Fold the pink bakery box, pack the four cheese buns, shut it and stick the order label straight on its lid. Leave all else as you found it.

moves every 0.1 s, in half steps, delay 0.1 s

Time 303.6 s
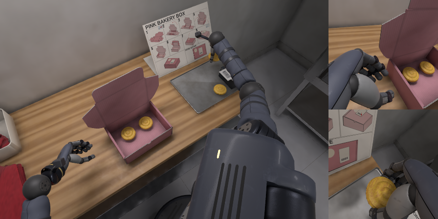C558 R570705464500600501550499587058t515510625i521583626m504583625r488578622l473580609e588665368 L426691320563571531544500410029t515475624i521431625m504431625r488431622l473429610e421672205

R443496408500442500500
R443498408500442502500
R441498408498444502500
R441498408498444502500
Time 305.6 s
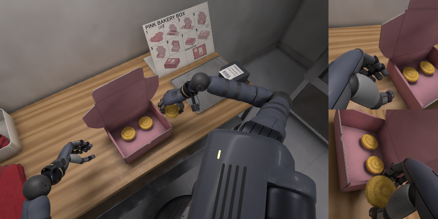C558 R503701367501600501400501498058t515510625i521582626m504583625r488578622l473580609e602666359 L426691320563571531544500410029t515475624i521431625m504431625r488431622l473429610e421672205

R408508441498460502500e393560521
R406508439500460502500e386558513
R408508441500460502500
R408508441500460502500
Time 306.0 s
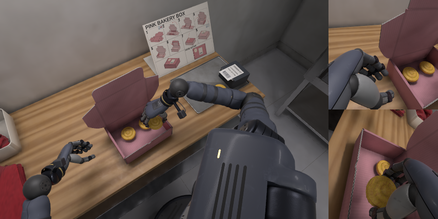C558 R483703354500600500405500468058t515510625i521582626m504583625r488578622l473579609e578678363 L426691320563571531544500410029t515475624i521431625m504431625r488431622l473429610e421672205

R410508439500460500500
R416506444500464500500
R449504464500478502500
R482502487500492502500
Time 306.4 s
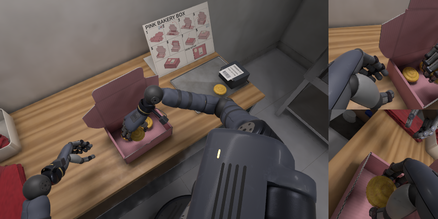C558 R465705342500600500418500443058t515510625i521582626m504583625r488578622l473579609e556683362 L425691320563571531544500410029t515475624i521431625m504431625r488431622l473429610e421672205

Rt500501500
R504498502
hold
hold
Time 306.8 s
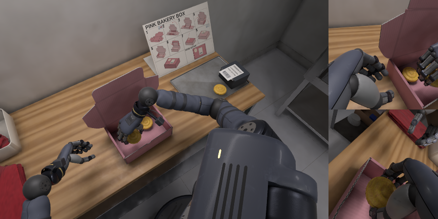C558 R465705342500600500419500442058t515510625i521582626m504583625r488578622l473579609e556683362 L426691320563571531544500410029t515475624i521431625m504431625r488431622l473429610e421672205

R502528496
R506558494
R508570492
R506562492
